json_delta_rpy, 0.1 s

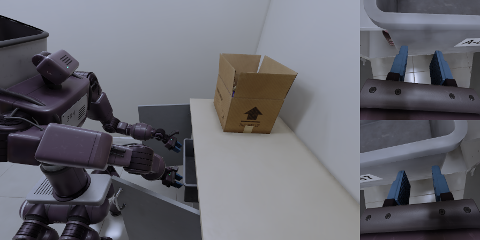R 661 14 650, 83 -2 -56, -3 -100 0, 40. L 655 296 651, 81 -17 -57, -21 -98 -1, 40. Camera 633 -596 1494, 2 83 -55, 100 1 4

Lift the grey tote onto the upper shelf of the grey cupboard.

{"right": {"position": {"x": 10.0, "y": -0.4, "z": 0.0}}, "left": {"position": {"x": 9.7, "y": -0.1, "z": -0.1}}}
